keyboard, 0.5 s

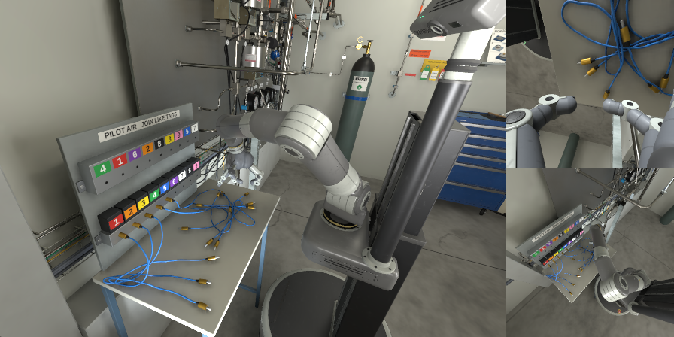R 5 506 864, 27 95 16, -91 20 37, 37, tips 0 -31 158, 30 124 157, 0 29 160, -30 125 156. Camera 1353, 3 45 89, 100 -6 0

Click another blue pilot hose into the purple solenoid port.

> a6 f3 s5 k7 q20 thumb 0 -1 0
